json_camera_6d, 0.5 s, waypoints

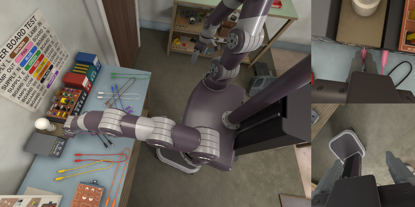R 260 -289 873, -3 44 90, 68 -65 34, 94. L -481 157 822, -51 29 81, 20 -88 44, 11. Base. Camera 872, 4 -44 -90
{"right": {"position": [0.260, -0.289, 0.873], "rotation": [-0.729, -0.624, 0.279, 0.683, -0.646, 0.340], "gripper": 0.094}, "left": {"position": [-0.481, 0.157, 0.822], "rotation": [-0.839, -0.384, -0.385, 0.198, -0.876, 0.440], "gripper": 0.011}, "base": [0.000, 0.000, 0.000]}

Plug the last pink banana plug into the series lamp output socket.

{"right": {"position": [0.260, -0.289, 0.873], "rotation": [-0.730, -0.624, 0.280, 0.683, -0.646, 0.340], "gripper": 0.094}, "left": {"position": [-0.492, 0.155, 0.822], "rotation": [-0.834, -0.387, -0.393, 0.199, -0.876, 0.440], "gripper": 0.000}, "base": [0.000, 0.000, 0.000]}
